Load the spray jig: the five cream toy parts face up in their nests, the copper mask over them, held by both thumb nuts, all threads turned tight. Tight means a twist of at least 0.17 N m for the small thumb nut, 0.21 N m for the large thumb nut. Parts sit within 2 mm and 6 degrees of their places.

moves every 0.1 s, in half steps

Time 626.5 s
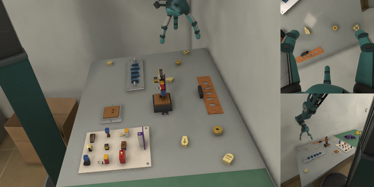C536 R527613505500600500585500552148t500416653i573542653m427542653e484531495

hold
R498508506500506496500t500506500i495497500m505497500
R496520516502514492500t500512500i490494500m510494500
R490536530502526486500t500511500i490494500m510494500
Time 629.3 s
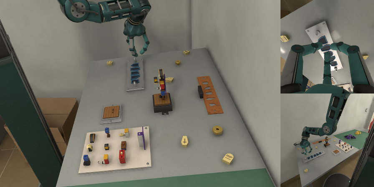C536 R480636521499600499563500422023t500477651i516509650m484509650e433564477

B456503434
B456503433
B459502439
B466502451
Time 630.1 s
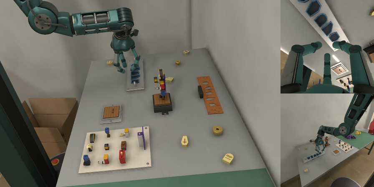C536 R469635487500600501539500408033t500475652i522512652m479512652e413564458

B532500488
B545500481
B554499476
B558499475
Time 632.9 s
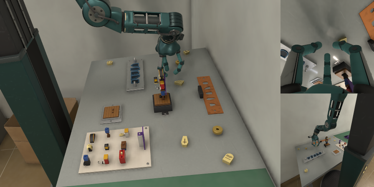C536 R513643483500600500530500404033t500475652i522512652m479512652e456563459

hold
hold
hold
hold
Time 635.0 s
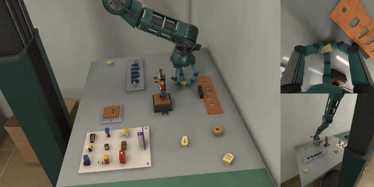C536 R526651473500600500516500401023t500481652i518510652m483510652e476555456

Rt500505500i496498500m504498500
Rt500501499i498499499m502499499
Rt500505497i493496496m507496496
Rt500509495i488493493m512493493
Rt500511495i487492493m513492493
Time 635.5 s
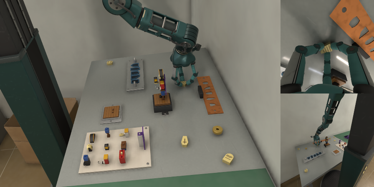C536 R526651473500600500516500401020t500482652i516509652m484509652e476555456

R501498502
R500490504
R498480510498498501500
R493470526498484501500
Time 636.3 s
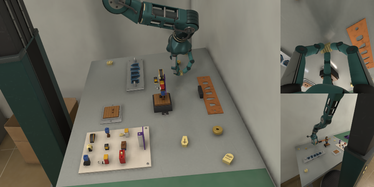C536 R524643484500600500552500415019t500482652i516509652m485509652e475555462

R483488549500416500500
R482490548500418500500
R479490547501418502500
R474492545501418502500
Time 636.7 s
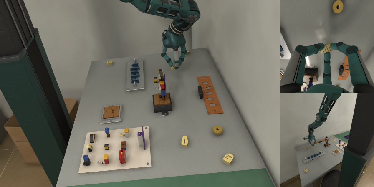C536 R520641494500600500592500461019t500482652i516509652m485509652e482549472

R470492542500418500500
R463496537500418500500
R459498534500418500500
R456498527498418501500
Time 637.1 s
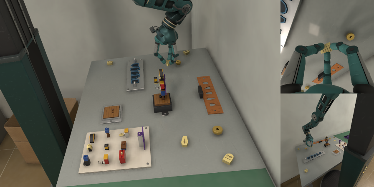C536 R513640502500600500598500521019t500482652i516509652m485509652e479548481

R453498522500418500500
R450500517500418500500
R449500510500416500500
R447500502500416500500
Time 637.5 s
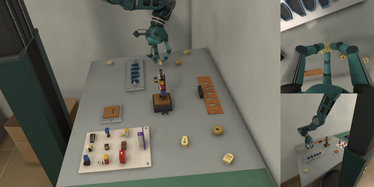C536 R502640506500600500568500574019t500482652i516509652m485509652e466555483

R446500496500418500500
R448500491500418500500
R450500485500418500500
R451502483500418500500
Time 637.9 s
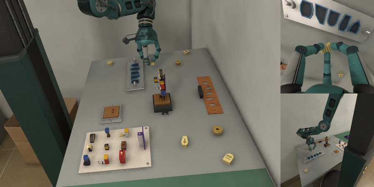C536 R491640504500600500513500599019t500482652i516509652m485509652e449563476

R453504479500418500500
R454504476500418500500
R453504475500420500500
R454506472500432500500
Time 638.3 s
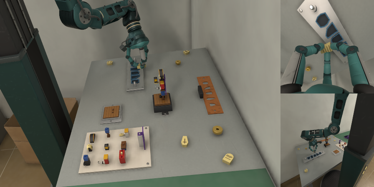C536 R481640500500600500454500589019t500482652i516509652m485509652e435567463

R456512471500448500500
R465518475500470500500i489492494m511492494
R476520483501488502500i489492494m511492494
R489514492i489492494m511492494
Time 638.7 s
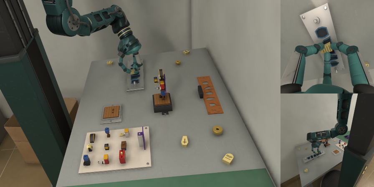C536 R474643495500600500433500575019t500482652i516509652m485509652e429567454

Ri489492494m511492494
Ri489492494m511492494
Ri489492494m511492494
R500502500499500498500i489492494m511492494
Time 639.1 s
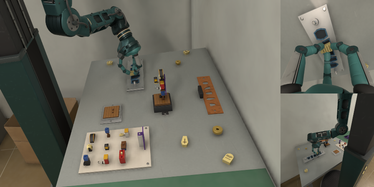C536 R474644494500600500433500574019t500482652i516509652m485509652e428567454

R501510502496498497500i489492494m511492494
R505518504496494497500i489492494m511492494
R505518504i489492494m511492494
R503514501i489492494m511492494
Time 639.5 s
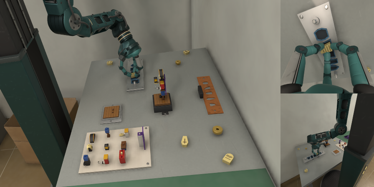C536 R474648495501600498431502572019t500482652i516509652m485509652e430567455

R500510500i489492494m511492494
R499508498i489492494m511492494
Ri489492494m511492494
R500502500i489492494m511492494
Ri489492494m511492494
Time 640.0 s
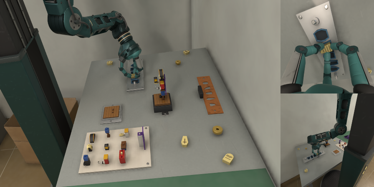C536 R474649495501600498431502572019t500482652i516509652m485509652e430567456

Ri489491494m511492494
Rt500508497i492493496m508494496
Rt500503499i497498499m503498499
Rt500499500i501500500m499500500
Rt500499500i501501500m499501500
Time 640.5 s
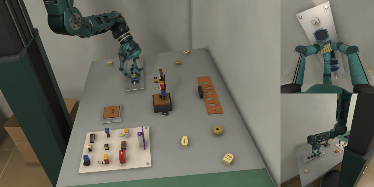C536 R474649495501600498431502572021t500481652i516510652m484509652e430567456

Rt500498500i502501500m498501500
Rt500498499m497501500
Rt500496500i503502500m495503501
Rt500497500m495503501
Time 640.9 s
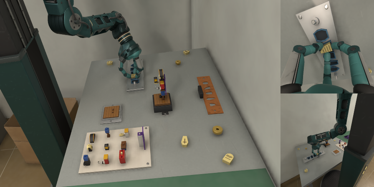C536 R474649495501600498431502572025t500478652i519511652m483510651e430568456

Rt500498500i502501500
Rm495503501
hold
Rm495503502
R501500502
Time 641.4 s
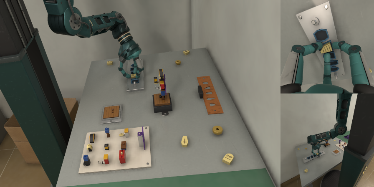C536 R474649495501600498431502572030t500476652i520512652m480511651e430567455

R505492504
R511482512m496502502
R525476532500496500500m499500500
R545474553501492502500t500499500i501500500m501499499
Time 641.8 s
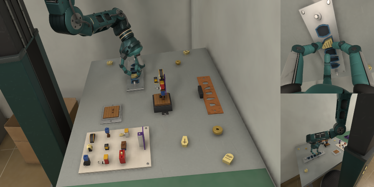C536 R477646498501600499430502572033t500476652i520512652m477513653e431568458

R564472573502490504500
R580470585502488504500m501500500
R590464587501488502500
R593458580501486502500
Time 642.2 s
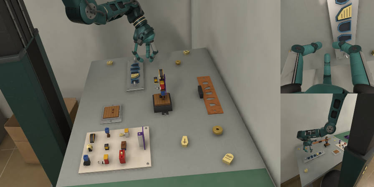C536 R490640512499600500425499566033t500475652i521512652m478513652e443565474

R594450573503486501500i501500500
R593446567502488499500
R594440560502488499500
R595434554502488499500
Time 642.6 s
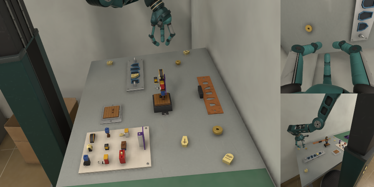C536 R513628529498600500419498558033t500475652i522512652m478513652e458556490

R596428547501488497500
R593426540501488497500
R580432529499490498500
R565440521499490498500
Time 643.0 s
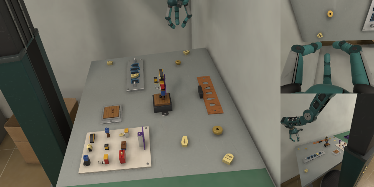C536 R532613538499600500414499551033t500475652i522512652m478513652e472543500

R545456513
R529470508501496497500
R515484503
hold
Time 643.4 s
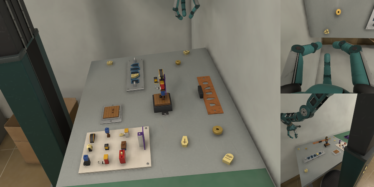C536 R539606540500600500412500548033t500475652i522512652m478513652e477537503

hold
hold
R500504500
R500512500e501510502
R500524500e501526502
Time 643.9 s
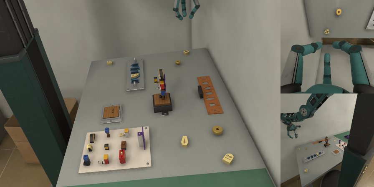C536 R539606540500600500412500548033t500475652i522512652m478513652e477538503

R500538500e501538502
R500548500e501540502
R500550500e502538504
R500546500e501536502
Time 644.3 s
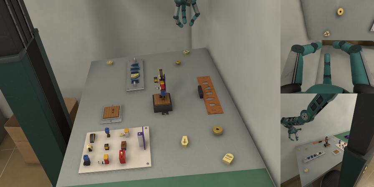C536 R539615540500600500412500548033t500475652i522512652m478513652e478546503

R500538500e501538502
R500536500e501538502
R500536500e500538500
R500536500e500540500
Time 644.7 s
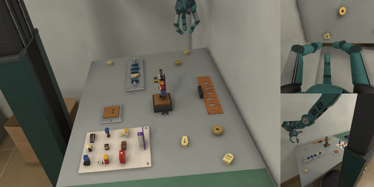C536 R539625540500600500412500548033t500475652i522512652m478513652e478554503

R500538500e500540500
R500540500e501540502
R500538500e500540500
R500538500e500540500
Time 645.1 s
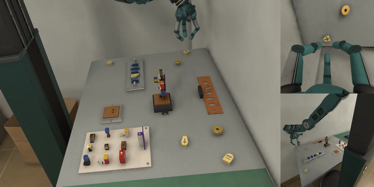C536 R539633540500600500412500548033t500475652i522512652m478513652e478562503

R500538500e500540500
R500540500e500540500
R500536500e500540500
R500528500e497542499
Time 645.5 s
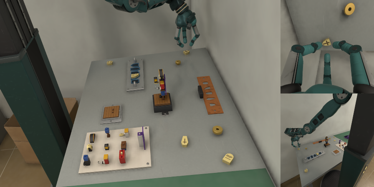C536 R539641540500600500412500548033t500475652i522512652m478513652e478571503

R500514500e497530499
hold
hold
hold
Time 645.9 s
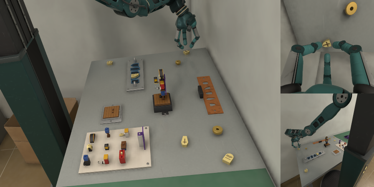C536 R539643540500600500412500548033t500475652i522512652m478513652e477575503

hold
R502518504500492500500
R503532505498488501500
R502534504498490501500
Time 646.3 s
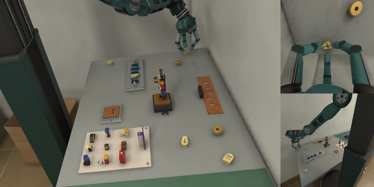C536 R540647541500600499410500543033t500475652i522512652m478513652e478573504

R501528502
R500520500
R500514500
hold
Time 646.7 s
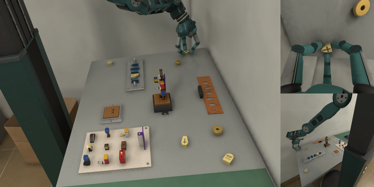C536 R540651541500600499409500542033t500475652i522512652m478513652e480570505

hold
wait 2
Rt500504500i496498500m504498500
hold
Rm504498500
